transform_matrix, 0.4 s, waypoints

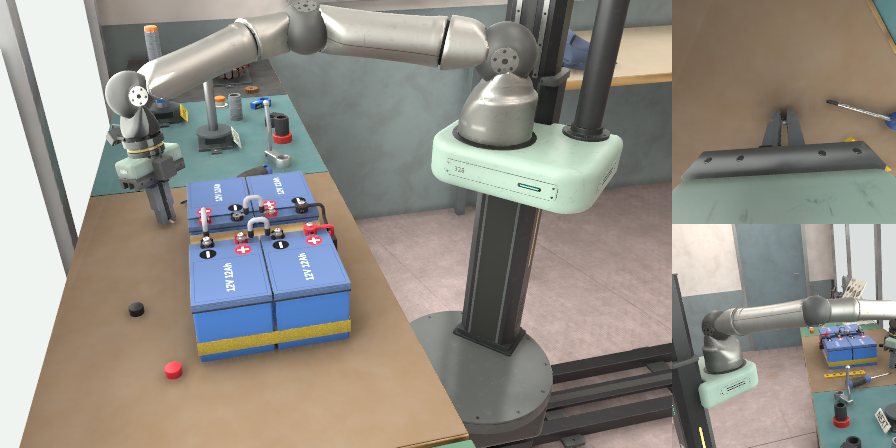R 551 -411 793, -2 15 -99, -100 -6 1, 8. Camera 1133 392 1312, -70 -51 -50, -58 81 -1
matrix: 0.062 -0.998 -0.016 0.551 -0.986 -0.064 0.153 -0.411 -0.154 0.006 -0.988 0.793; gripper: 0.008

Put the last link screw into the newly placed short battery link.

matrix: 0.077 -0.997 -0.006 0.551 -0.987 -0.077 0.141 -0.407 -0.141 -0.005 -0.990 0.814; gripper: 0.006
